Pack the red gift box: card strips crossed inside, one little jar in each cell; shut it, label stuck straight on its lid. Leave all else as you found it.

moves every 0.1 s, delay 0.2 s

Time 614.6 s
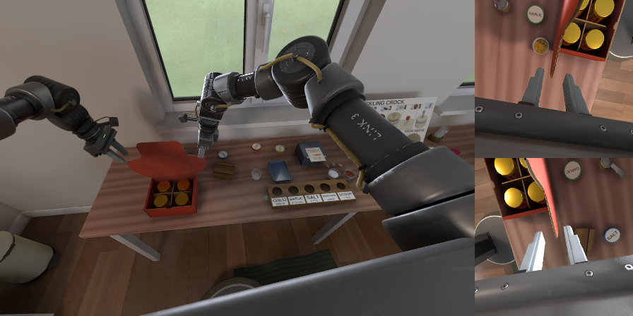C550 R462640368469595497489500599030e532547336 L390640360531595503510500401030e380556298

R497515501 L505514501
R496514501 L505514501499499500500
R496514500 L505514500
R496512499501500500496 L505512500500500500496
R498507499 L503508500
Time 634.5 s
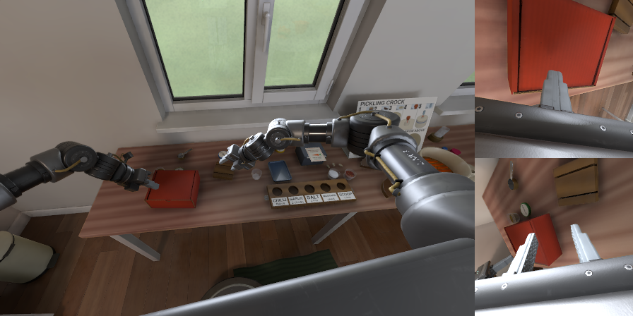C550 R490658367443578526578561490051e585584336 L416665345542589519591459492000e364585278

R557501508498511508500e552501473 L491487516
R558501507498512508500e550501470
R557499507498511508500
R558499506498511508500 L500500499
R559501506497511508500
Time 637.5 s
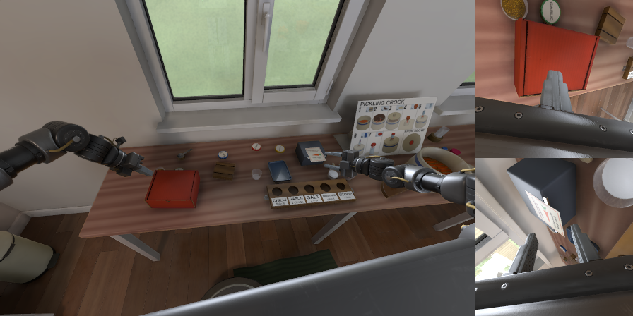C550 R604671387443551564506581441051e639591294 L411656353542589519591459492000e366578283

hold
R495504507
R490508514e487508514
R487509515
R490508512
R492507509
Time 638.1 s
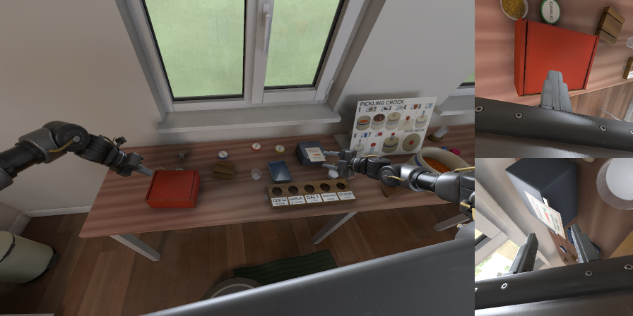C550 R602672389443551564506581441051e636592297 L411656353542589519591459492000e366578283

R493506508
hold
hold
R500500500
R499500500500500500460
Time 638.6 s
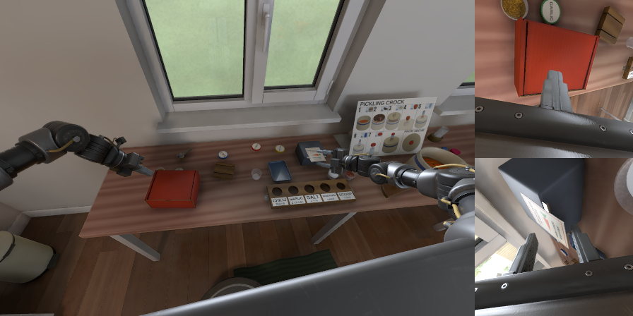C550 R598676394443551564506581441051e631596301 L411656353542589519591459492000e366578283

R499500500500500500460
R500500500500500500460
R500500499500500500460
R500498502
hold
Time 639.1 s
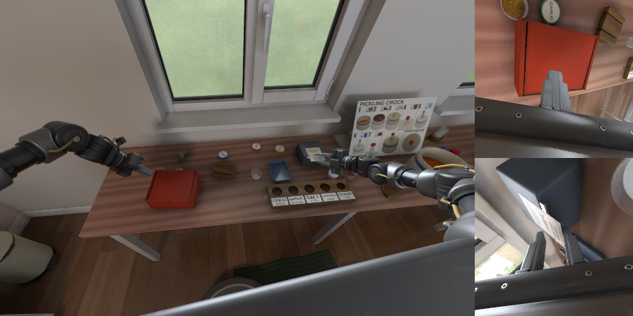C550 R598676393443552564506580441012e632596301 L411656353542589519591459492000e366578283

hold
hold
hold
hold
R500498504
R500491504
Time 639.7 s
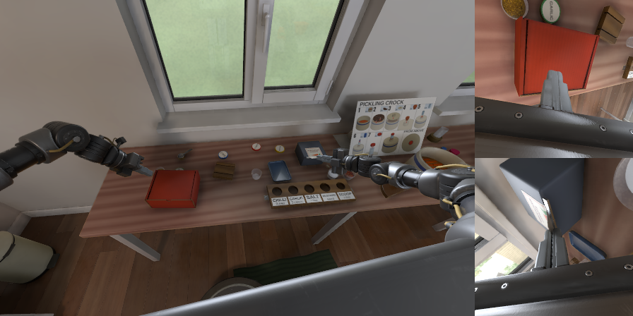C550 R598675394443551565506581442000e632596301 L411656353542589519591459492000e366578284

R500485504
R500481500
R500475498
R498469498
R486466497
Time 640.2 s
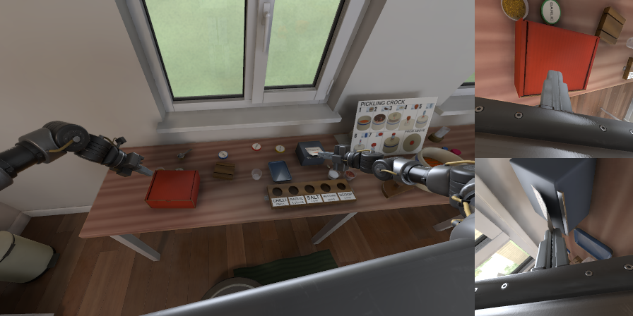C550 R598668394443551564506581441000e636590299 L411656353542589519591459492000e366578283

R471469493
R456479489
R447490487500501500500
R442499486e494504507
R441501486e491506510
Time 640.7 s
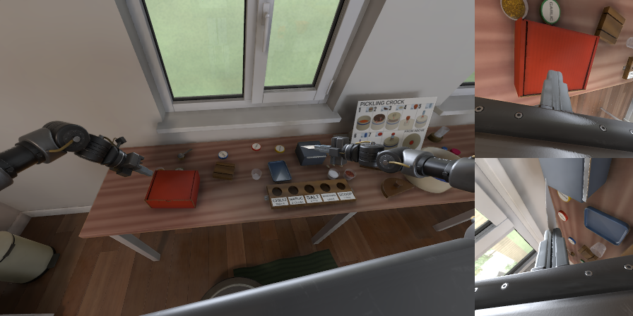C550 R583655390444551565506581441000e640583297 L411656353542589519591459492000e366578283

R442500486e489509512
R442500485500501500500e487513512
R442499485e484514514
R441499485500501501500e481516516
R443500486e478517517
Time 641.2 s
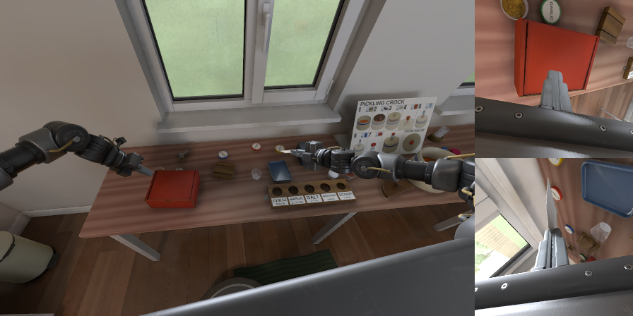C550 R554656383445551566505581441000e634587302 L411656353542589519591459492000e366578283

R442500486500501500500e475519518
R442499486e471520519
R442500485500501500500e468521519
R442500485500501500500
R443500486
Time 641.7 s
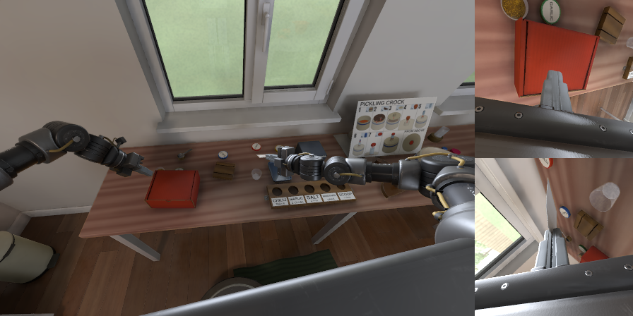C550 R526655376446551566504581441000e621597311 L411656353542589519591459492000e366578283

R442499486500501500500
R442499486e455521516
R442499485500501500500e452520515
R443500486500501500500e450519512
R443500486500502500500e448519509
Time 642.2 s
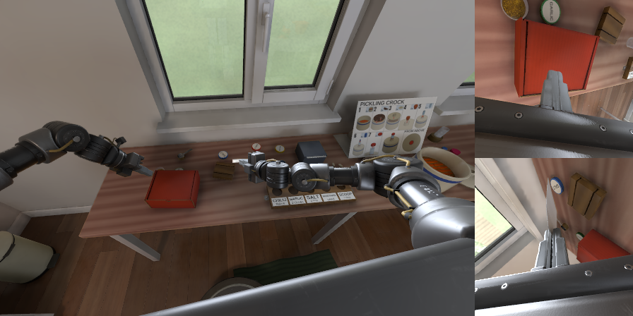C550 R497655368447551567503581441000e600607319 L411656353542589519591459492000e366578283

R442499486e446516507
R442499485e445514505
R442499485e444512503
R443500485500501500500e443510500
R443499485e442507498
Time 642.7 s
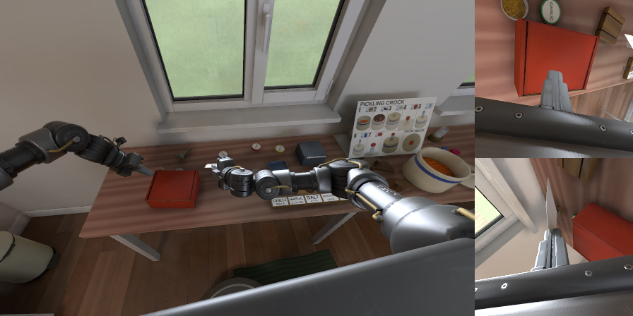C550 R471655362448551568502581441000e579614322 L411657353542589519591459492000e366578283

R442499485500501500500
R443499485501501500500
R443500485500501500500
R446501486500501500500
R459509489
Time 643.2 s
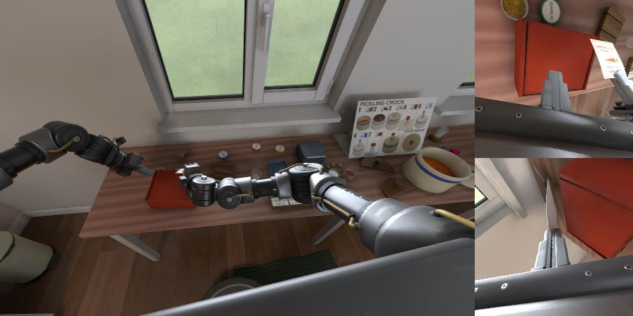C550 R440655354449551569501581441000e545618318 L411656353542589519591459492000e366578283

R475516493
R490514497
hold
hold
R501500501
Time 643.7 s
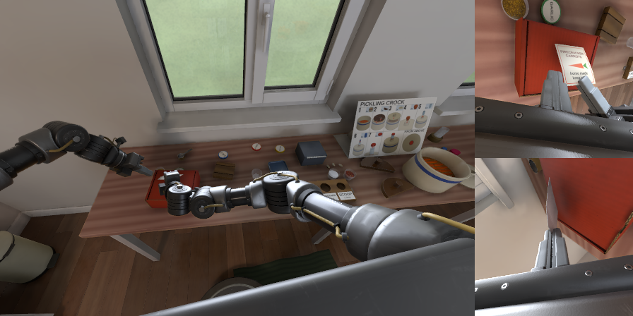C550 R428660351450551570501581441000e532618313 L411656353542589519591459492000e366578283

hold
R500504500
R500509498
R501513497 L504502502499500500500
R501512495 L511507504497500500500
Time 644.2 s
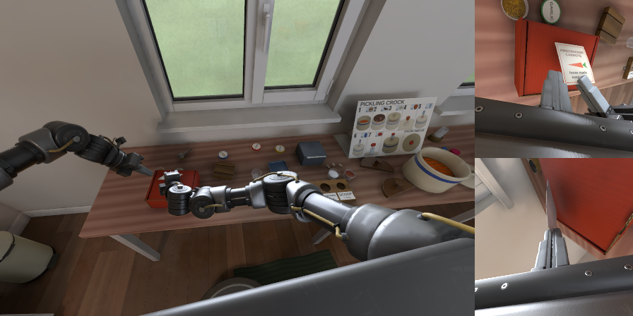C550 R428661351450551569501581441000e532619312 L411656353542589519591459492000e366578283

R501512494 L520513508493500500500
R500510494 L527519511490500500500
R500510495 L530521513489500500500
R500511495 L531522513490500500500
R500511494 L525521510492500501500
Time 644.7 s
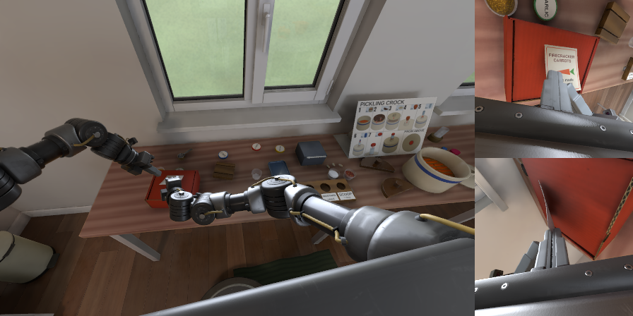C550 R428667348450551569501581441000e531621310 L421663357543590508590457497000e379580294

R500510494 L515520506495500501500
R500508495 L506517502497500500500
R500505498 L502515501
L500513500
L500512500
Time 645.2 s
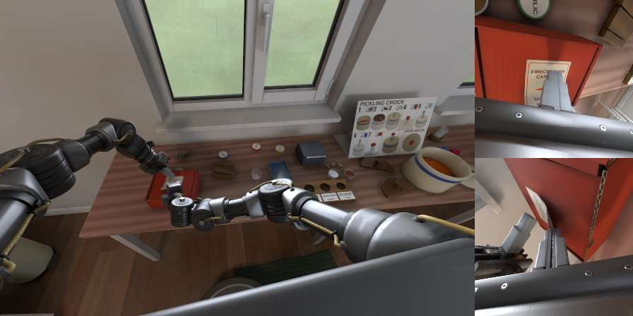C550 R428672346450551570501581441000e529622308 L428673360543590500590457501000e396584303

R500499500500500500510 L500509500
R500498500500500500509
R500498499
R500498500
R500498496
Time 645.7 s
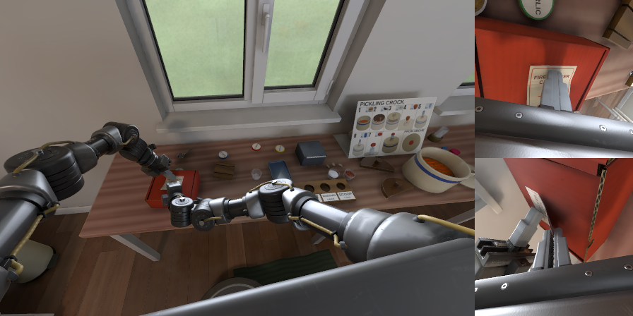C550 R428671346450551570501581441008e529622308 L428676360543590500590457501000e398586304

R500497487
R507494481500500500540 L500503500
R521490481500500500540e517495513
R536486485500500500540
R546484488500500500540
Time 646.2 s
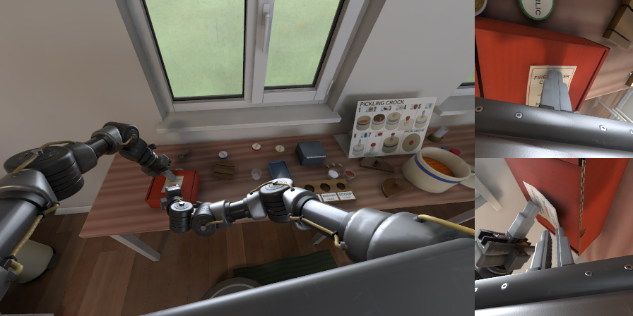C550 R431668340450551570501581441008e533622311 L428676361543590501590457501000e398586304

R546485491500500500538
R540486494
R527491496
R514496499
hold
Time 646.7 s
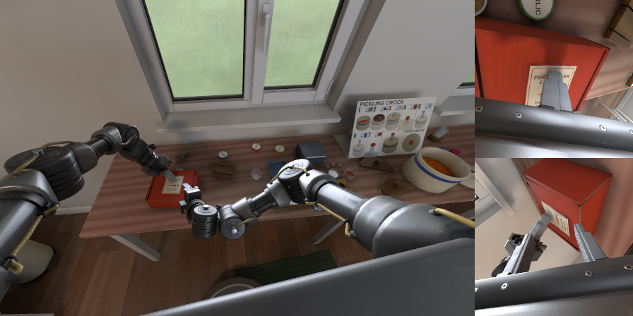C550 R450662335449551569501581441060e544616320 L427676360543590500590457501000e397586304

hold
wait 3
R499499501
hold
R499500501
hold
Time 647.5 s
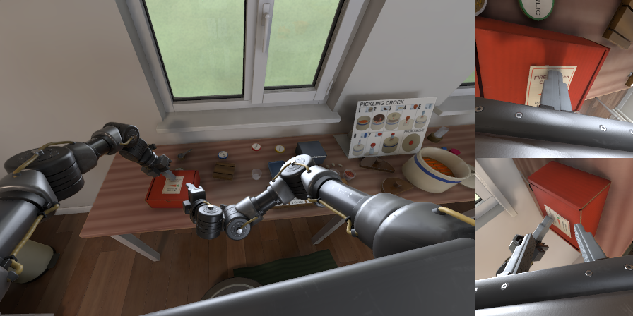C550 R452661335449551570500581441060e546614322 L428676360543590500590457501000e398586304

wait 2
L500498500
L500495498
L500495487
L500497477
L499504479
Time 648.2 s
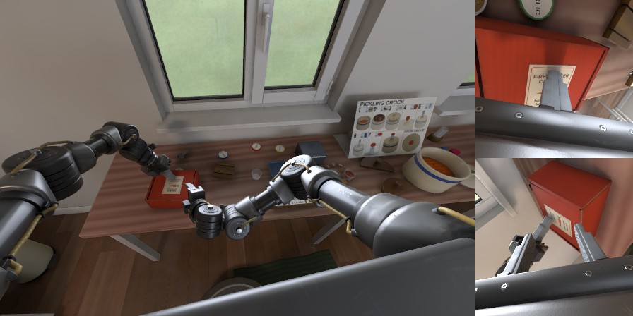C550 R452661335449551569500581441060e546614322 L428675359543590500590457501000e394585302

L500509490
L501509499
L501504501
L501499500
L501494498
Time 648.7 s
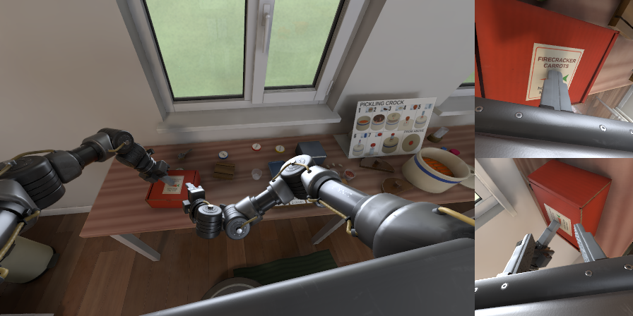C550 R452661335449551570500581441060e546614322 L428676354543590501590457501000e388587298

L501493486
L500496474
L500505476
L500510489
L501509499
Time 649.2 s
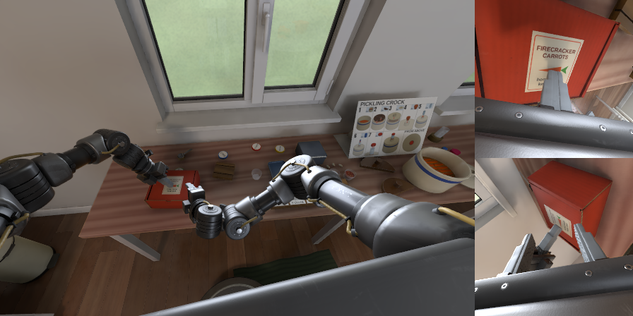C550 R452661335449551570500581441060e546614322 L428674347542591500591458501000e380588292

L501505501
hold
hold
hold
L500488501
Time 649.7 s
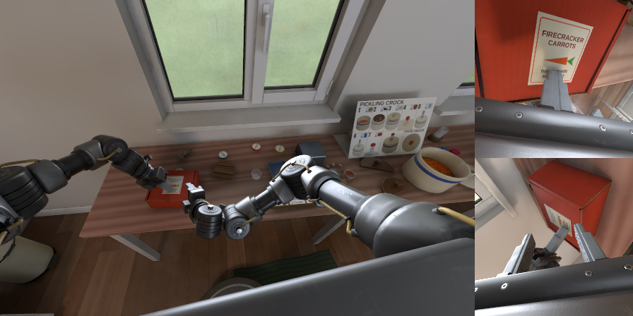C550 R451661335449551570500581441060e546614322 L428676346543590500590457501000e380589292

L496473500500500500540
L482462498500500500540
L466463493500500500540
L453468490500500500540
L447475489500500500532
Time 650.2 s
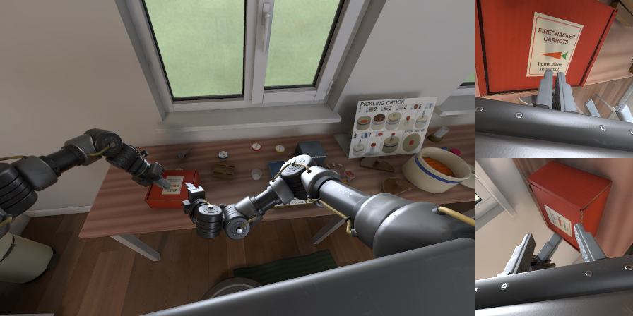C550 R452661335449551569500581441060e546614321 L423666345542591500591458501020e374582289

L445478489
L447480490
L455481491e484478488
L464485492e489480491
L478491495e494486495
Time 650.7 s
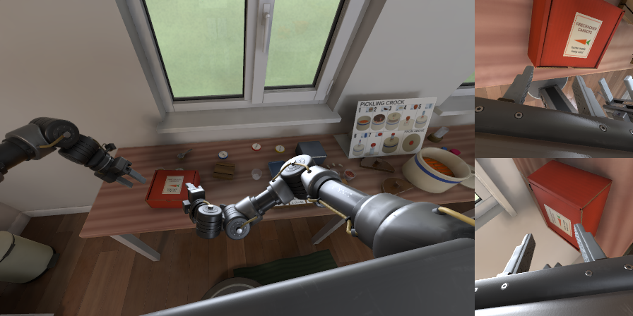C550 R452661335449551570501581441060e546614322 L400655340543590501590457501059e364574281

Le498493500
hold
hold
hold
hold
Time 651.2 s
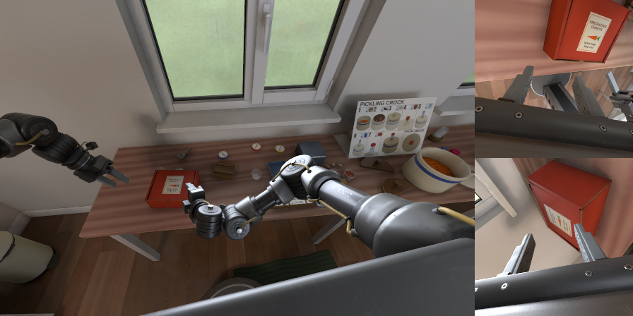C550 R452661335450551570501581441060e546614322 L390651338543590500590457501059e361568279

hold
hold
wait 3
L500499499
hold
hold
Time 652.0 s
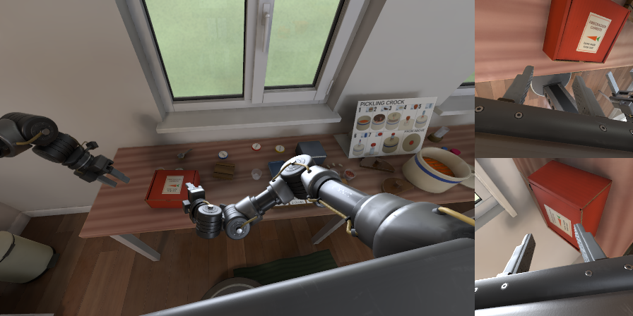C550 R452661335449551570500581441060e546614322 L390651338542591500591458501059e361568279

hold
hold
hold
hold
hold
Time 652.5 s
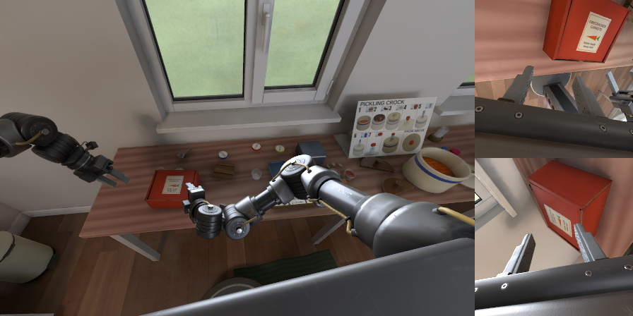C550 R452661335449551570500581441060e546614322 L390651338542591501591458501059e361568279

hold
hold
hold
hold
hold
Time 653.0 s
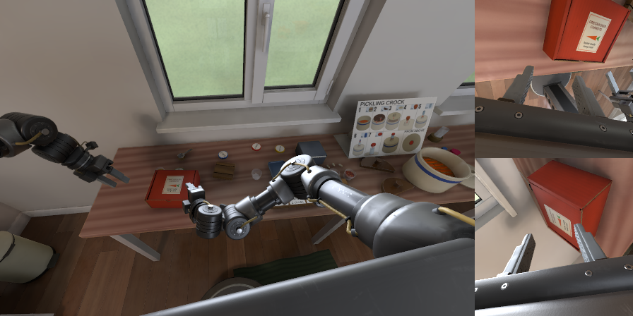C550 R452661335449551570500581441060e546614322 L390651338542591501591458501059e361568279

done
